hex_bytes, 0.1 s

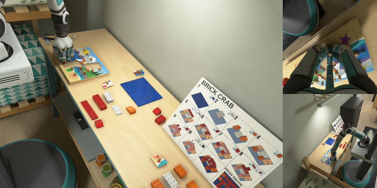R -325 755 1057, 0 100 0, 82 0 58, 13, tips 0 -12 147, 13 -4 147, 9 13 146, -9 12 147, -13 -4 147. Base. Camera 792, 11 67 74, 99 -16 0

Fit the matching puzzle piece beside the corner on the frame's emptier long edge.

800800800800800800D8E8007C48048337ED80282282C8027E482E8037CE7ED801800800800
